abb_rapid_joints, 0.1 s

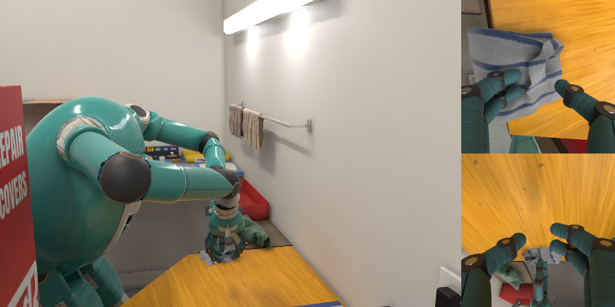R joints 74 81 -63 121 -87 58 44, 419 -190 799, 1 39 -92, -98 -16 -8, 28, tips 0 -23 145, 12 22 146, -12 22 147. L joints 79 53 -77 120 -119 55 8, 392 22 730, 7 -43 -90, 18 -88 44, 39, tips 0 29 146, 12 -28 146, -12 -28 147. Torso joints 410. Base. Camera 450 -1302 1276, -2 98 -18, 100 2 0
T_ROB_R: MoveAbsJ [73.6,81.0,-63.0,121.0,-86.8,57.9,43.9], vmax, fine, tool0;
T_ROB_R: g_MoveTo 28.4;
T_ROB_R: Set_thumb [0.0,-23.3,145.5];
T_ROB_R: Set_index [11.5,22.4,146.1];
T_ROB_R: Set_middle [-11.5,22.0,146.6];
T_ROB_L: MoveAbsJ [79.0,53.5,-77.2,120.2,-118.7,54.7,8.4], vmax, fine, tool0;
T_ROB_L: g_MoveTo 39.3;
T_ROB_L: Set_thumb [0.0,28.8,145.7];
T_ROB_L: Set_index [11.5,-27.7,146.5];
T_ROB_L: Set_middle [-11.5,-27.5,146.5];
Set_torso [410.0];
Set_base [0.0,0.0,0.0];

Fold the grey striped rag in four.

T_ROB_R: g_MoveTo 28.3;
T_ROB_R: Set_thumb [0.0,-23.2,145.4];
T_ROB_R: Set_index [11.5,22.6,146.2];
T_ROB_R: Set_middle [-11.5,22.0,146.5];
T_ROB_L: MoveAbsJ [79.0,53.4,-77.2,120.1,-118.7,54.6,8.3], vmax, fine, tool0;
T_ROB_L: g_MoveTo 41.7;
T_ROB_L: Set_thumb [0.0,28.9,145.7];
T_ROB_L: Set_index [11.5,-30.4,147.0];
T_ROB_L: Set_middle [-11.5,-28.4,146.2];
Set_base [-0.1,0.1,0.0];
